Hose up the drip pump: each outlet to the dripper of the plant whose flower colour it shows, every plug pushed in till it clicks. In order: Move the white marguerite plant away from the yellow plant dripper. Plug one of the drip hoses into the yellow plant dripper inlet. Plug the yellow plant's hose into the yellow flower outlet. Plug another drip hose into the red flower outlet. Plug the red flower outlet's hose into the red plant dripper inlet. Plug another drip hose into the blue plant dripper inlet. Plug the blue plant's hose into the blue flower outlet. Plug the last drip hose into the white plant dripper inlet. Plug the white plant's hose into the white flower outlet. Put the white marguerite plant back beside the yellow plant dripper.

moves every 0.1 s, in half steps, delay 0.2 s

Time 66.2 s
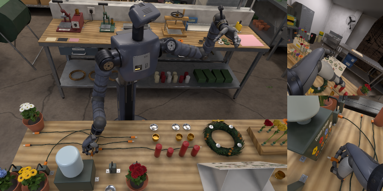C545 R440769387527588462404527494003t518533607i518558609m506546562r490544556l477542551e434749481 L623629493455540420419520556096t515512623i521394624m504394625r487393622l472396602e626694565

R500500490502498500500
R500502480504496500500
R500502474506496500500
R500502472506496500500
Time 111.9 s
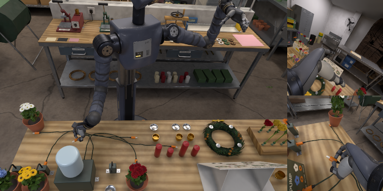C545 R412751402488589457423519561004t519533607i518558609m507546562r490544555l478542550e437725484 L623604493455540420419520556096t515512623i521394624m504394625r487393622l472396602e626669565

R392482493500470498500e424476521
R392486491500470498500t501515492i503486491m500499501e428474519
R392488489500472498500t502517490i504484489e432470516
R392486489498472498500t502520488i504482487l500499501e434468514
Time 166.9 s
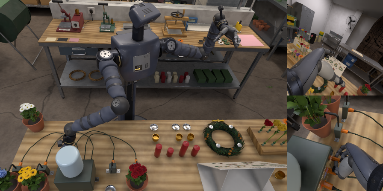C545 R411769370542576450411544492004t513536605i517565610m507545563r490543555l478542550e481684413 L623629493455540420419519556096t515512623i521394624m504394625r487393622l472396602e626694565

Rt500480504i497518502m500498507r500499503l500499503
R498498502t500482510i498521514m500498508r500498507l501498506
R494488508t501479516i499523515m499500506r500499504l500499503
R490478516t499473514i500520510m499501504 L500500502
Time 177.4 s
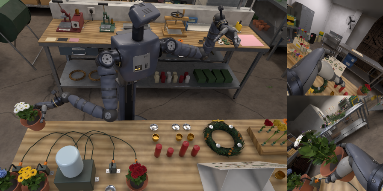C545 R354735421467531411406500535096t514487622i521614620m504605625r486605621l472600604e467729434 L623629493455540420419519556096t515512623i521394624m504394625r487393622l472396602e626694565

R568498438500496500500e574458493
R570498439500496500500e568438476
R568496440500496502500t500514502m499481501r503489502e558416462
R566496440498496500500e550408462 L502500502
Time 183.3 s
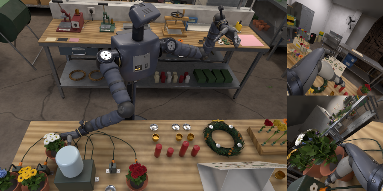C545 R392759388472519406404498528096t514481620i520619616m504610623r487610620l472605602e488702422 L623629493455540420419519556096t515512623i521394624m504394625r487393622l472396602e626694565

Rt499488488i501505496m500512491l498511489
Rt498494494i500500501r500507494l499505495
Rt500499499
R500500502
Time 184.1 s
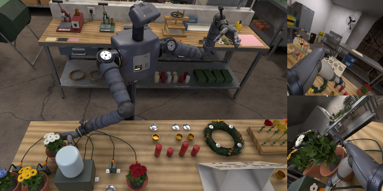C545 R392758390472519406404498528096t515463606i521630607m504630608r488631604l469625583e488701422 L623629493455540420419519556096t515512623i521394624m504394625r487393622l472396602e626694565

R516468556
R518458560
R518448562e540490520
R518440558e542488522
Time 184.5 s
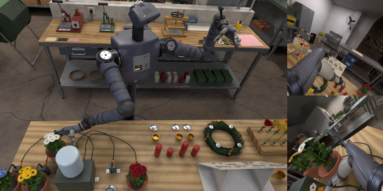C545 R395753400472519406404498528096t515463606i521630607m504630608r488631604l469625583e492697422 L623629493455540420419520556096t515512623i521394624m504394625r487393622l472396602e626694565

R514436546
R510438534
R506442522e512470498
R504450516e502466490
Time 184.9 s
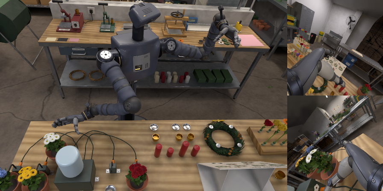C545 R399740412472519406404498528096t515463606i521630607m504630608r488631604l469625583e499693426 L623629493455540420419520556096t515512623i521394624m504394625r487393622l472396602e626694565

R502460512e496472490
R502470510e498478492
R500482506
hold
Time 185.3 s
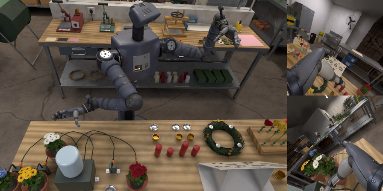C545 R400729415472519406404498528096t515463606i521630607m504630608r488631604l469625583e499687424 L623629493455540420419520556096t515512623i521394624m504394625r487393622l472396602e626694565

hold
hold
R500500500
hold
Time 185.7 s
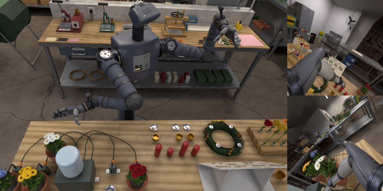C545 R400728416472519406404498528096t515463606i521630607m504630608r488631604l469625583e499687423 L623629493455540420419519556096t515512623i521394624m504394625r487393622l472396602e626694565

hold
hold
hold
hold
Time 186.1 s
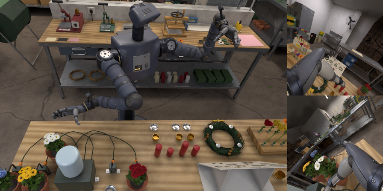C545 R400728416472519406404498528096t515463606i521630607m504630608r488631604l469625583e499687424 L623629493455540420419519556096t515512623i521394624m504394625r487393622l472396602e626694565

hold
hold
hold
hold
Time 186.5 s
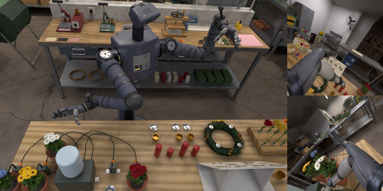C545 R400728416472519406404498528096t515463606i521630607m504630608r488631604l469625583e499687424 L623629493455540420419519556096t515512623i521394624m504394625r487393622l472396602e626694565

done
